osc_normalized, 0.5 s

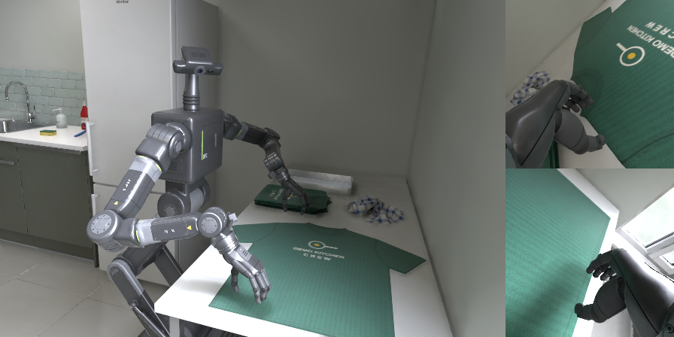R 381 -404 859, 0 0 -100, 100 0 0, 57, tips 15 11 124, 21 83 126, 4 83 125, -12 84 122, -27 86 109. L 377 203 874, 0 0 -100, -100 0 0, 57, tips 15 -11 124, 21 -83 126, 4 -83 125, -12 -83 122, -27 -86 110. Base. Camera 645 -1245 1450, -29 92 -26, 95 31 4

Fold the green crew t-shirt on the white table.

[0.002, 0.007, -0.103, 0.000, 0.000, 0.000, -0.19, 0.000, 0.000, 0.000, 0.000, 0.000, 0.000, 0.000, 0.000, 0.000, 0.000, 0.000, 0.000, 0.000, 0.000, 0.000, -0.013, 0.016, -0.176, 0.000, 0.000, 0.000, -0.19, 0.000, 0.000, 0.000, 0.000, 0.000, 0.000, 0.000, 0.000, 0.000, 0.000, 0.000, 0.000, 0.000, 0.000, 0.000, 0.000, 0.000, 0.000]
